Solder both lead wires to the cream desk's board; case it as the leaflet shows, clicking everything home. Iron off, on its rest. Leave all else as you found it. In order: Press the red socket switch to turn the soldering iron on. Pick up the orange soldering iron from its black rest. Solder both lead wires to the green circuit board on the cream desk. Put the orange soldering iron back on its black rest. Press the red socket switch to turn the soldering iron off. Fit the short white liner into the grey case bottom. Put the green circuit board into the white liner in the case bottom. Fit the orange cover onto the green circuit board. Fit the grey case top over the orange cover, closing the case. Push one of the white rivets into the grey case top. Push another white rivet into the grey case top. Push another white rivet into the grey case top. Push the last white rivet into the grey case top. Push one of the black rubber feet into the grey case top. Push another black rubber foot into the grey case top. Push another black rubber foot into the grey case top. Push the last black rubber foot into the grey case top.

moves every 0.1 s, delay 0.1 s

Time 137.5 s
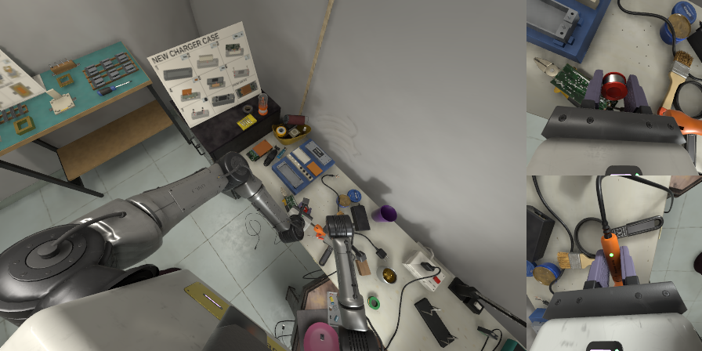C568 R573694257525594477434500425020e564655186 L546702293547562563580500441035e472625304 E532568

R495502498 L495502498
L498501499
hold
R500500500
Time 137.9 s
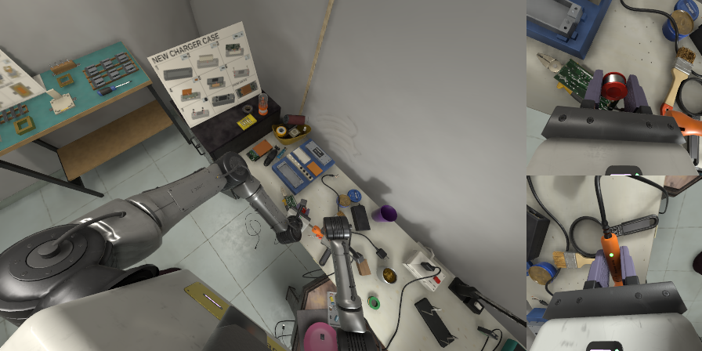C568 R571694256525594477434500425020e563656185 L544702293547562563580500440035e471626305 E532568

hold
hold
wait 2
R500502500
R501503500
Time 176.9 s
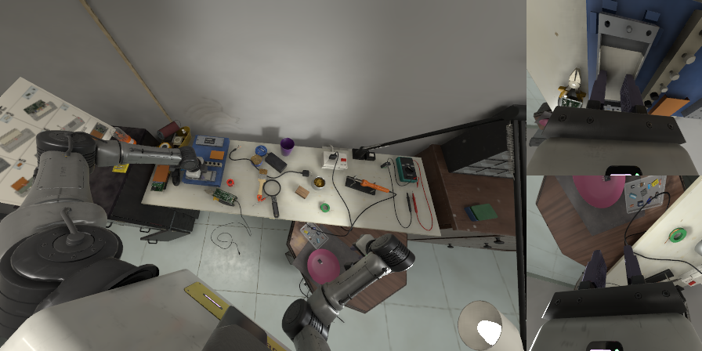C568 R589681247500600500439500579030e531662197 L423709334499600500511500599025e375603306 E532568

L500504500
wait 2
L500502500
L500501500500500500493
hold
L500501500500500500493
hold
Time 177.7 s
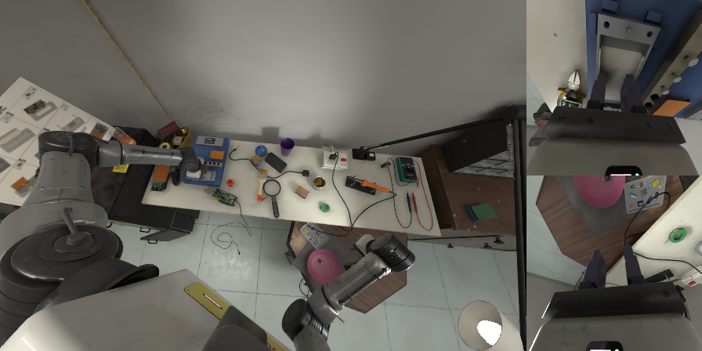C568 R589681247500600500439500579030e531662197 L423710334499600500511500599025e375604306 E532568

hold
hold
L500500499
L500495499
L500488499
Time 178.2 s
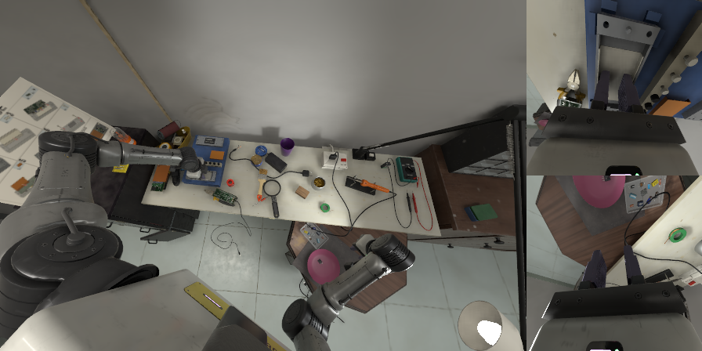C568 R589681247500600500439500579030e531662197 L424710334500600500511500599018e375604306 E532568

L502481499
L506479496500500500540e495486502
L515485487500500500540
L524493479500500500540
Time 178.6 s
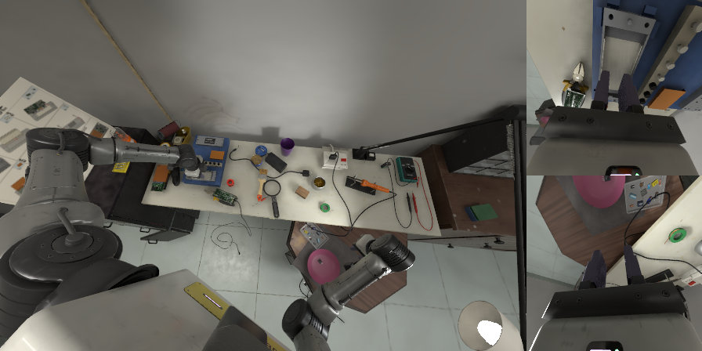C568 R589681247500600500439500579030e531662197 L425703333499600500511500599018e373599306 E532568

L533498472500500500540
L537500468500501500540
L537503468500506500500
L535507470500510500500
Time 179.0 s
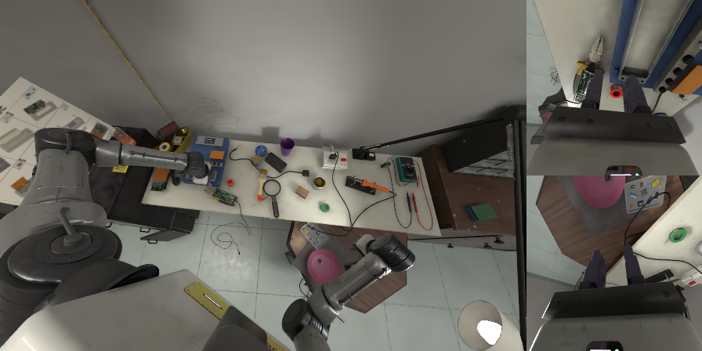C568 R589681247500600500439500579030e531662197 L438701322499600500511500599038e376603307 E532568

L530511475499514500500
L525513480499516500500
L517511486500513500500
L511507491500510499500
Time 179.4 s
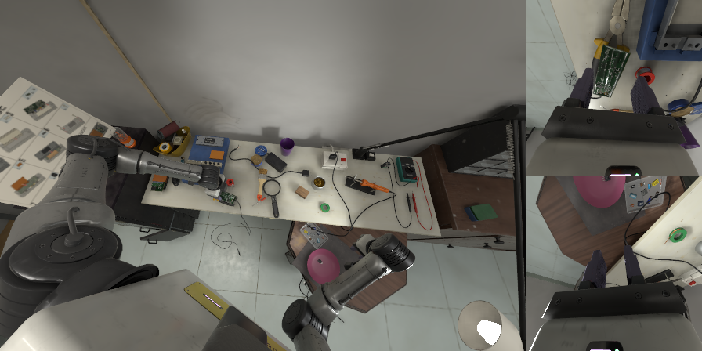C568 R589681247500600500439500579030e531662197 L451705311499600500530501595060e384612308 E532568

L505504496
hold
hold
hold
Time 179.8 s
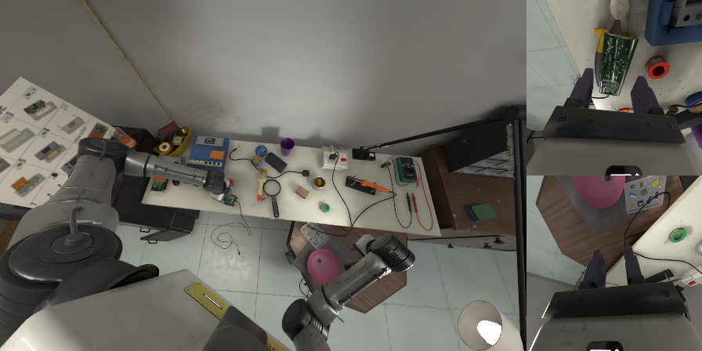C568 R589681247500600500439500579030e531662197 L454707309500600500539500592060e386615309 E532568

hold
L500503500
L499507500
L499511500
L500513499
L500512499
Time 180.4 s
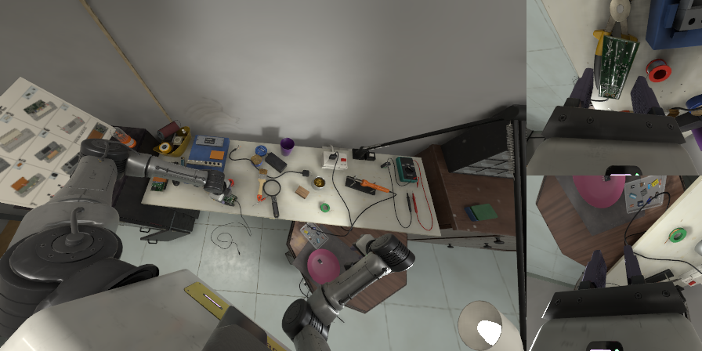C568 R589681247500600500439500579030e531662197 L454710309500600500539500592060e387616308 E532568

L500509500
L500505501
hold
hold
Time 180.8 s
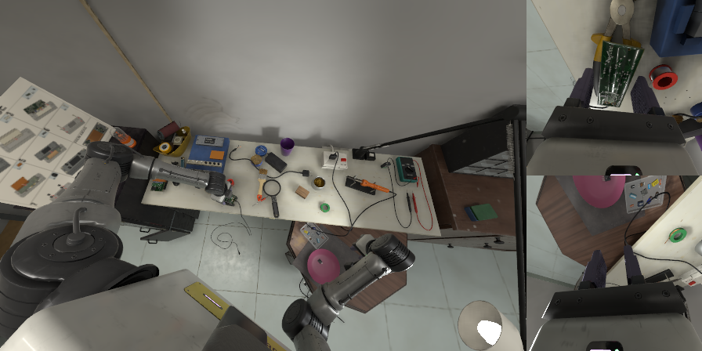C568 R589681247500600500439500579030e531662197 L454714309500600500538500592060e389618308 E532568

L500499500500500501460
L500500500500500501460
L500500500500500500460
hold
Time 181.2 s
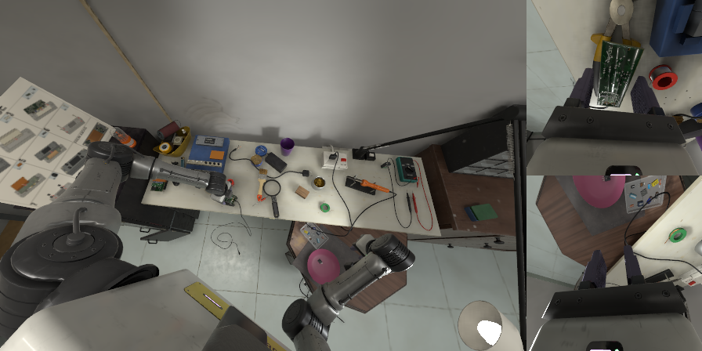C568 R589681247500600500439500579030e531662197 L454714309499600500539501592060e389619308 E532568

R500500500 L500500500500500500460
L500500500500500500460
L500500500500500500490
L500500500500500500490
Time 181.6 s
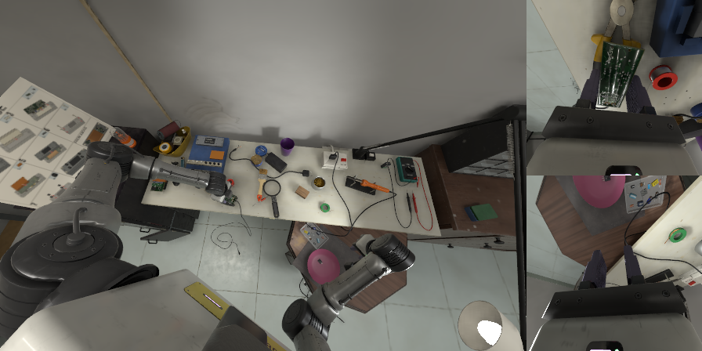C568 R589681247500600500439500579030e531662197 L454714309499600500539501592043e389619308 E532568

L500500500500500500490
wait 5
L500494500
L500486500
L499477502
L497471503500499500500e490481505
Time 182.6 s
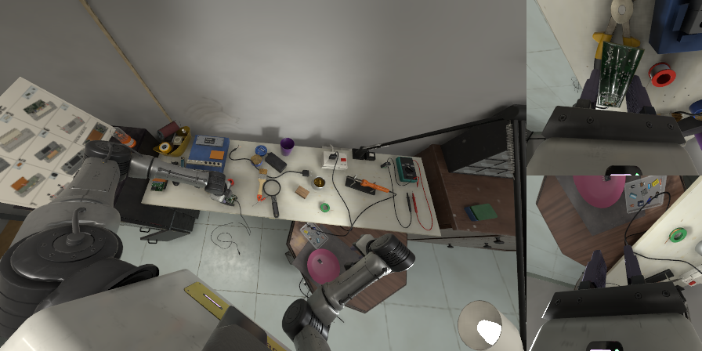C568 R589681247500600500439500579030e531662198 L454711308499600500539500592042e388617308 E532568

L489475508500497500500
L481484515500494500500
L471494523500492500500
L464499529500490500500
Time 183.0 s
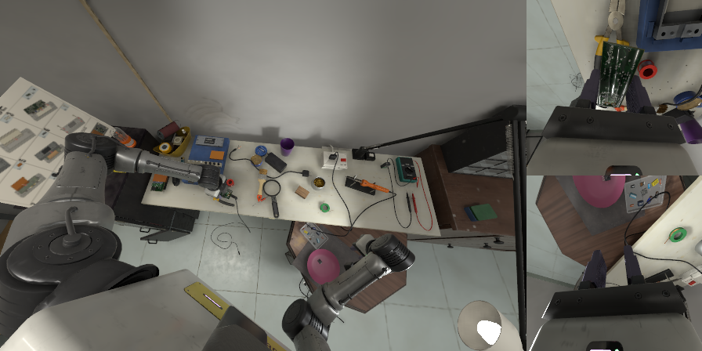C568 R589681247500600500439500579030e531662197 L449701312499600500534500594042e382609309 E532568

L461500532500489499500
L460500532500489499500
L463501529500490500500
L469501525500492500500
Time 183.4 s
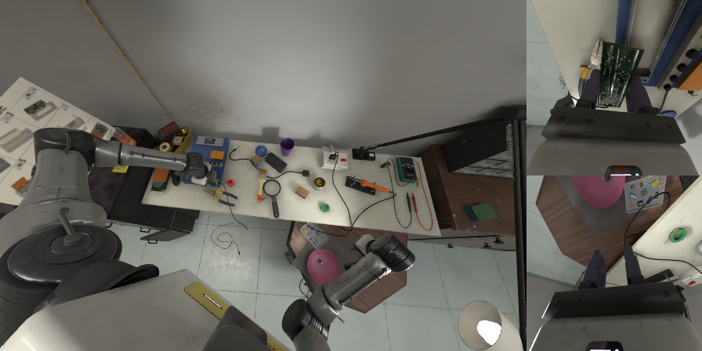C568 R589681247500600500439500579030e531662197 L433701325500600500519500598042e374601307 E532568

L478501519500495500500
L486501512
L493501505
hold
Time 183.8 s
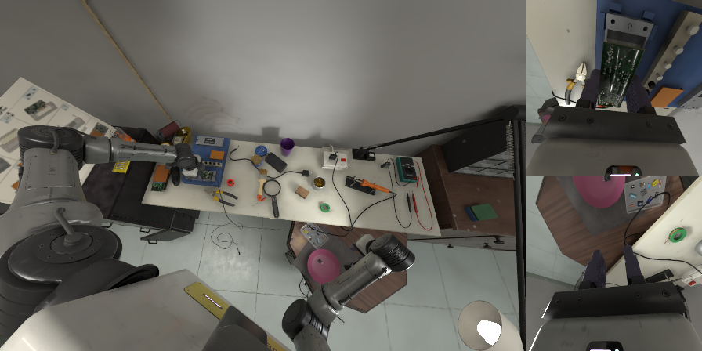C568 R589681247500600500439500579030e531662197 L422702334500600499511501599042e372598306 E532568

hold
hold
hold
hold
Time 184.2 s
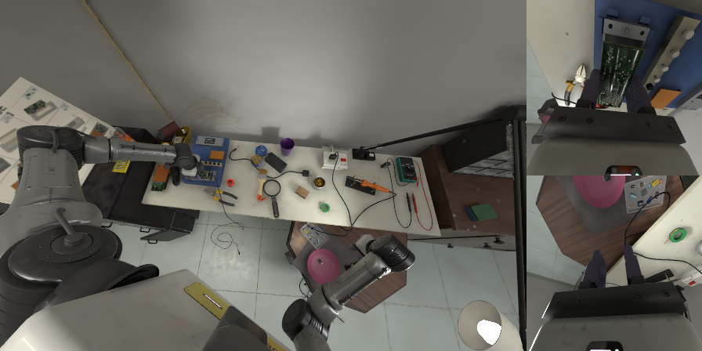C568 R589681247500600500439500579030e531662197 L422702334500600499511501599042e372598306 E532568

hold
hold
hold
hold
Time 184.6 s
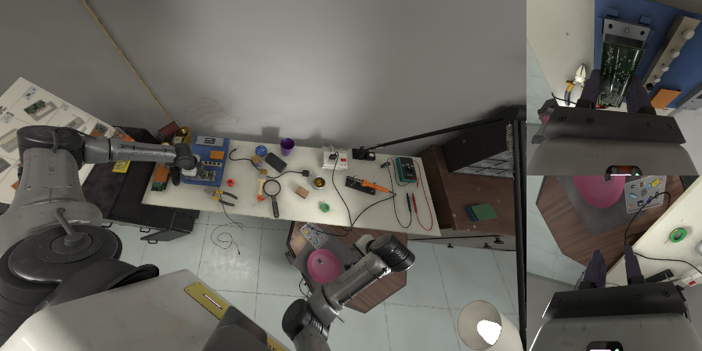C568 R589681247500600500439500579030e531662197 L422702334500600499511501599042e372598306 E532568

L500503501
L501506502
L501507502501499500500
L501507501
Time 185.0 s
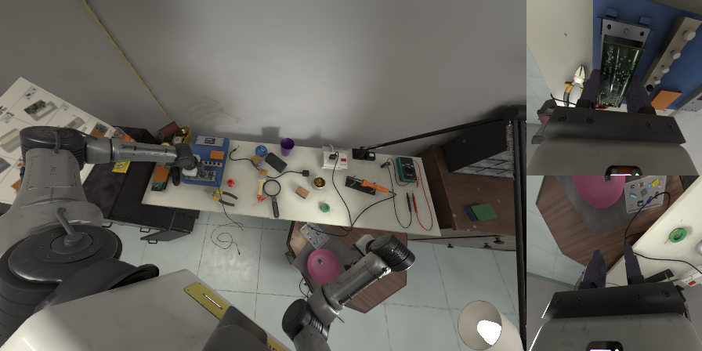C568 R589681247500600500439500579030e531662197 L422703334500600499511501599042e372599306 E532568

L500506501
L500504501
L500503500500499500500
L500503500
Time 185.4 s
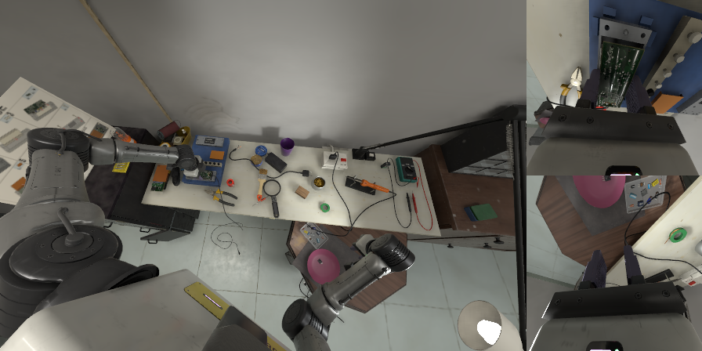C568 R589681247500600500439500579030e531662197 L422706335500600500510500599042e374601306 E532568

L500503500
L500503500
hold
L500502500500500500500
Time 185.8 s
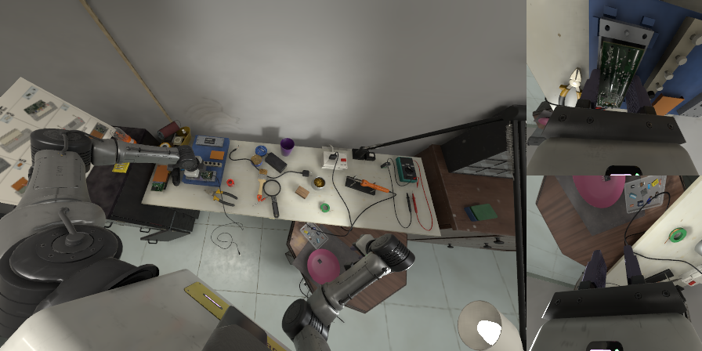C568 R589681247500600500439500579030e531662197 L422707335500600500509500600042e374601306 E532568

hold
hold
L500501500
L500500500501500500510
hold
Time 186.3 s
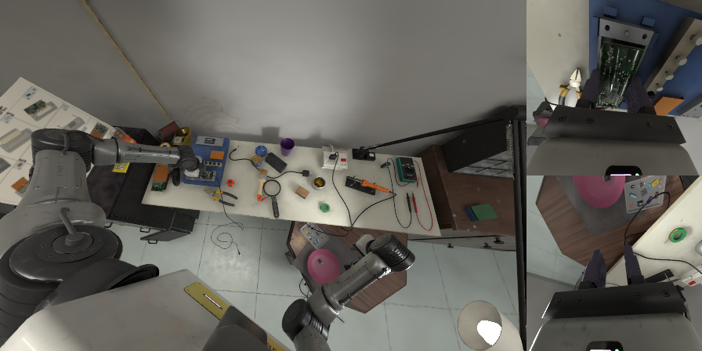C568 R589681247500600500439500579030e531662197 L422707335499600500509500600042e374602306 E532568

hold
hold
L500499500
L500494500
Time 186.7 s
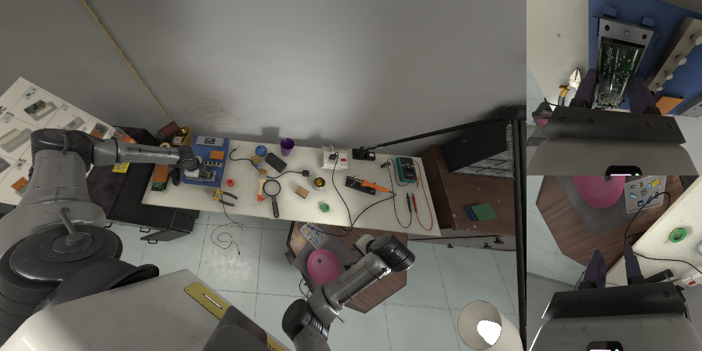C568 R589681247500600500439500579030e531662197 L422707335499600500509500600052e374602306 E532568

L500489501
L503488506
L508489513
L515495523
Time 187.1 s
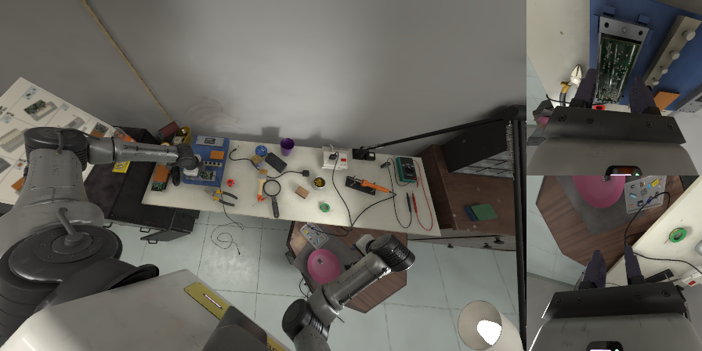C568 R589681247500600500439500579030e531662197 L423703336499600500509500600052e373599306 E532568

L520500531499501500510e521511514
L522503535e525512515
L522503536
L521503534500501500500
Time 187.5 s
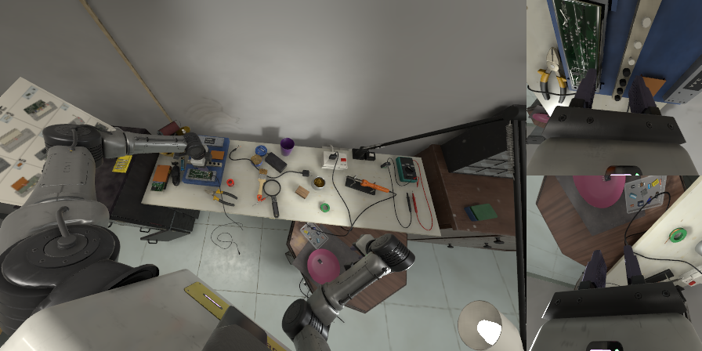C568 R589681247500600500439500579030e531662197 L430702348499600500510501599055e381603311 E532568

L520502531
L515502523
L509501515
hold
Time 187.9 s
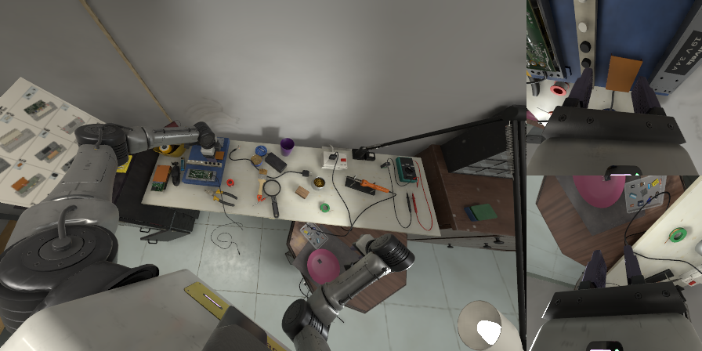C568 R589681247500600500439500579030e531662197 L439704361500600499511501599062e392609316 E532568

L500500502
hold
hold
hold
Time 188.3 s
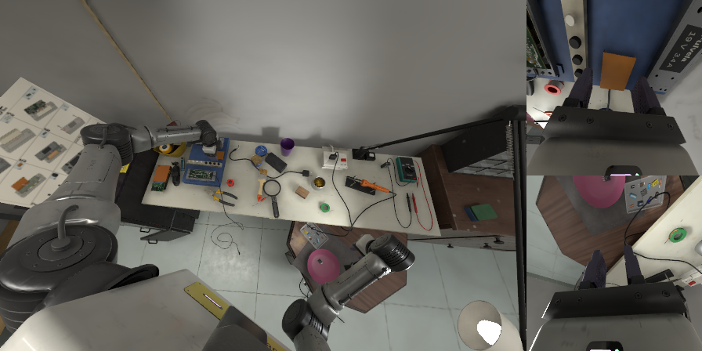C568 R589681247500600500439500579030e531662197 L439704363499600499511501599062e393610316 E532568

L501503501
L501507502
L500511502
L500513501
L500511500
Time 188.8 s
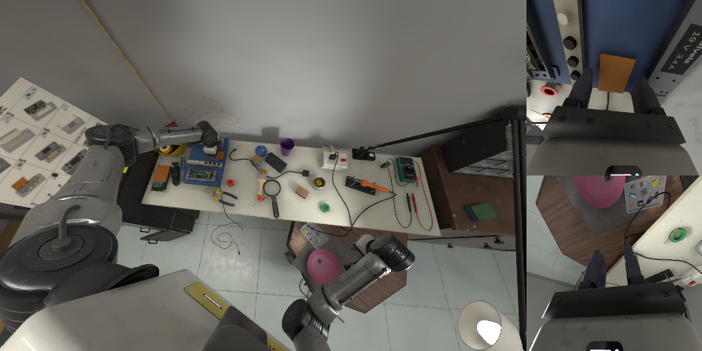C568 R589681247500600500439500579030e531662197 L440707364499600500511501599062e395611316 E532568

L500508500
L499504500501500500500
L500501500
L500500500
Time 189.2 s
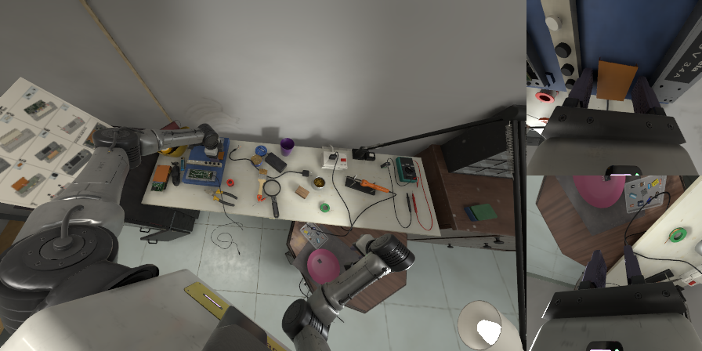C568 R589681247500600500439500579030e531662197 L440710364499600500511500599062e397614316 E532568

L500500500500500500460
L500500500500500500460
L500500500500500500460
hold
L500500500500500500460
L500500500500500500460
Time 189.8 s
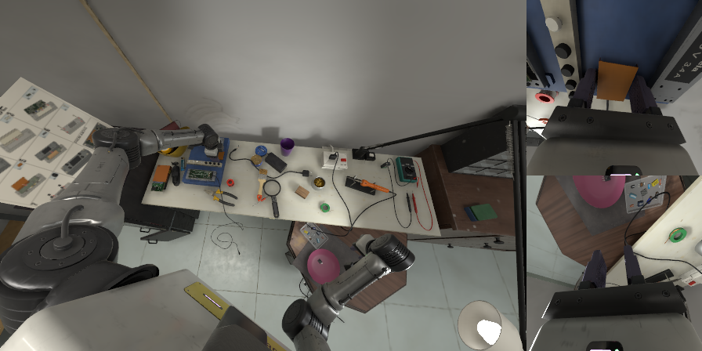C568 R589681247500600500439500579030e531662197 L440710364499600500511500599050e397614316 E532568

L500500500500500500490
L500500500500500500490
L500500500500500500490
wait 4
L500493500
L500487500
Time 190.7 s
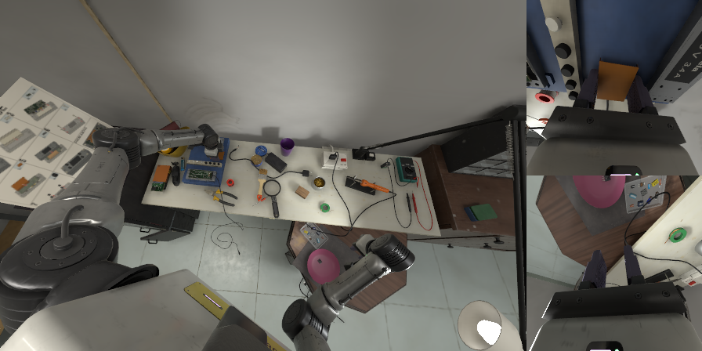C568 R589681247500600500439500579030e531662197 L440710363499600500511500599046e397614316 E532568

L497482498
L494481492
L487487481
L481497470
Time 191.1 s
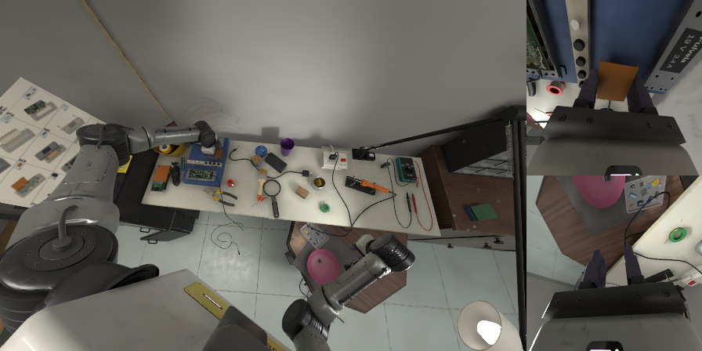C568 R589681247500600500439500579030e531662197 L438702361499600501511499599046e391609315 E532568

L475501461e471484488
L472502457499499500500
L473501460
L477502464
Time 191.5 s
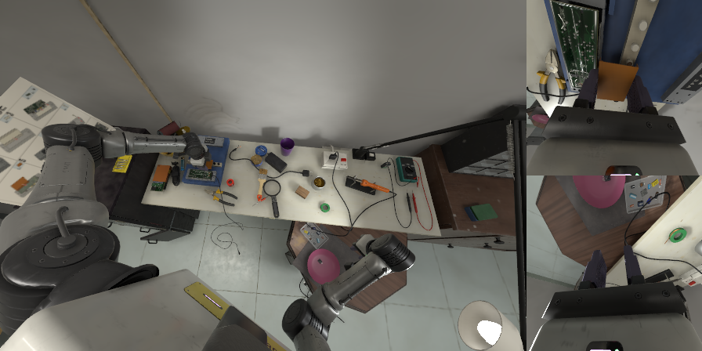C568 R589681247500600500439500579030e531662197 L427702344499600500510500599046e379602310 E532568

L484502474
L490502484
L496502493
hold
